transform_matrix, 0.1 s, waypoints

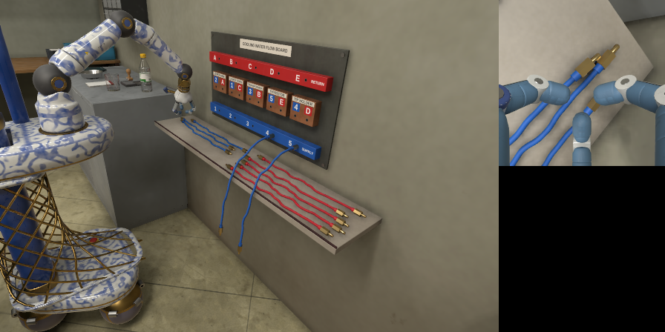R 627 181 830, 12 42 -90, 95 23 23, 25, tips 0 -20 133, 18 10 133, -18 10 132. Base. Camera -50 -1236 1314, 56 69 -46, 79 -61 4
matrix: -0.303 0.946 0.117 0.627 0.878 0.229 0.421 0.181 0.371 0.230 -0.900 0.830; gripper: 0.025; thumb: 0.000 -0.020 0.133; index: 0.018 0.010 0.133; middle: -0.018 0.010 0.132
base: 0.000 0.000 0.000

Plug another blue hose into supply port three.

matrix: -0.298 0.947 0.121 0.625 0.878 0.222 0.425 0.194 0.375 0.233 -0.897 0.812; gripper: 0.026; thumb: 0.000 -0.021 0.133; middle: -0.018 0.011 0.132
base: 0.001 0.000 0.001
